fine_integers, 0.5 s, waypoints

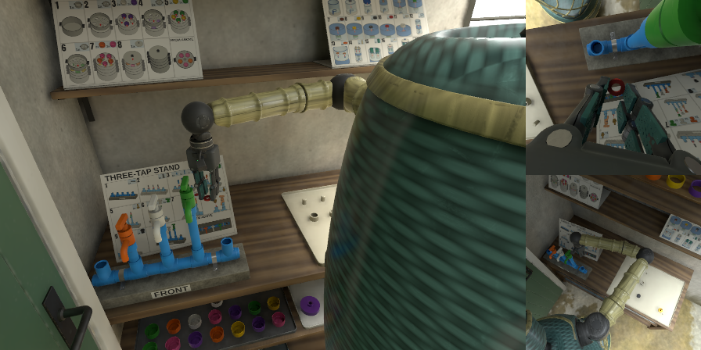R 659 -231 255, 0 0 -100, 94 34 0, 24. Base. Camera 113 321 722, 47 -74 -48, -85 -52 -4
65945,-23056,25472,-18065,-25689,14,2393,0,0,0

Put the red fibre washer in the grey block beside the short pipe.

80272,-12230,27745,-15205,-27511,44,32,-2,0,0
